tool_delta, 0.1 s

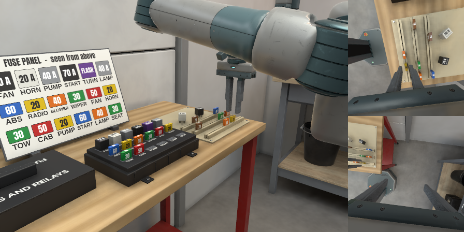R 451 57 1205, 0 100 0, 65 0 76, 128. L 214 284 967, 0 100 0, -77 0 64, 25. Base. Camera 1212, 0 31 95, 100 -1 0

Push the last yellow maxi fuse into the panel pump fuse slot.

R500500500500500500500 L499500509 B500500500
